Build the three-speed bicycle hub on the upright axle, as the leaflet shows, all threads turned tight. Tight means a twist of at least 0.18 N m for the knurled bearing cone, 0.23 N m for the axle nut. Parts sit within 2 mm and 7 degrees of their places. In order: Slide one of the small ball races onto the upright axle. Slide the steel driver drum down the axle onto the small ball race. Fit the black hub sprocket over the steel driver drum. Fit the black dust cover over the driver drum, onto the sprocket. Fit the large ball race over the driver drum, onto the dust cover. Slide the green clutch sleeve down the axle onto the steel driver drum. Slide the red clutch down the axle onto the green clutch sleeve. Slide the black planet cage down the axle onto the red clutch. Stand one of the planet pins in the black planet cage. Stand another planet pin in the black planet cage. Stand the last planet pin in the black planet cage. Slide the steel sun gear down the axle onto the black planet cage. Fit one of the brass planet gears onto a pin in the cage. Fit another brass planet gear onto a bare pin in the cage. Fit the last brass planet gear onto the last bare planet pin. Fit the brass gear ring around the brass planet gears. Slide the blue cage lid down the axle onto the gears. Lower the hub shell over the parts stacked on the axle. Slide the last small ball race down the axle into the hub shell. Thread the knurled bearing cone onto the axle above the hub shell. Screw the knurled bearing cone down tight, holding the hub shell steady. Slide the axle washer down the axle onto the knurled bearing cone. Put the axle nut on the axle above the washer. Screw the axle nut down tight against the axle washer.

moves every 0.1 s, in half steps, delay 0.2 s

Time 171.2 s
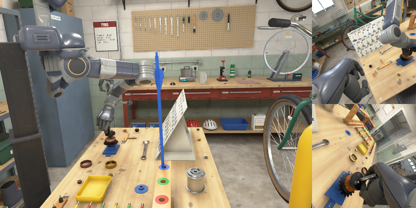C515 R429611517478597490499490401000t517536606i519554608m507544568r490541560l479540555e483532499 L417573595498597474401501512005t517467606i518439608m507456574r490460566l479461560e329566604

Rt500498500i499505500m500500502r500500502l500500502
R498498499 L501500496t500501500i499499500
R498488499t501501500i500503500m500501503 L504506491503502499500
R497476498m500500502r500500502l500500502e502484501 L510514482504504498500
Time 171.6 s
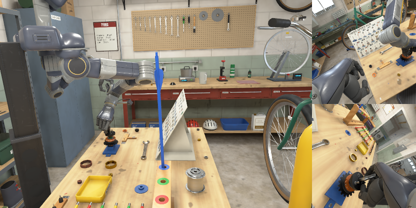C515 R428611517478597490498490401004t517532606i518560608m507544569r490541562l478540556e483532499 L417573595498597474401501512005t517467606i518438608m507456574r490460566l479461560e329566603

R488466497i500501500m500500502r500500502e501478506 L516528470507506497500
R479458495m500500502r500500502e500478507 L524540458511508498500
R478452493501504496500m500500503r500500502l500500501e504476501 L530552448515512496500
R486448488501510491500e506472494 L538560441518514495500
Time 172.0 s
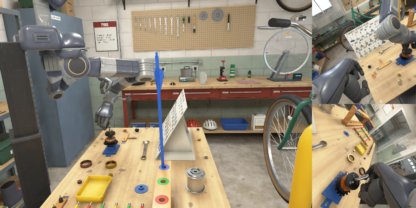C515 R427605517478597490498490401004t518533606i518561608m507544571r490541564l478540558e483529500 L420578591498598478401501515006t517468606i518438608m507456574r490460566l479461560e330569602

R501444481502518487500r500499501e513460480 L538564436518516495500
R513440473501524484500r500499501l501499501e519452465 L538566436517518492500e520526475
R525444466500526483500e520452453 L539566435518518491500e516522472
R531454461500528483500e520454441 L536564435518520491500
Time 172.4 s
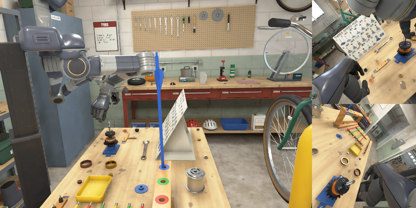C515 R426591514486599494485492401004t518533606i518561608m507544574r490540566l478540559e486519496 L429594577500600492404502529006t517468606i518438608m507456574r490460566l479461560e336576596

R537468455498528482500e519460433 L536566435517520490500
R547478452498528482500e516462426 L537566438517520490500
R555488448497530483500e513468417 L536566440517518490500e525516478
R561500445496530485500e507472411 L536564440515518488500e526520476
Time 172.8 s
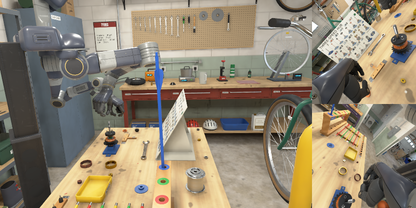C515 R434584506498600495466494406004t518533606i518561608m507544574r490540566l479539560e489512486 L437607565506600504409504541006t517468606i518438608m507456574r490460566l479461560e339580593

R566510438496528485500e501478406 L531558446512516489500
R571518437495528487500e494480412 L524546458510512492500
R570526439493528488500e491488417 L516534470507508493500
R572530440493526488500e488494424 L509520480503506495500
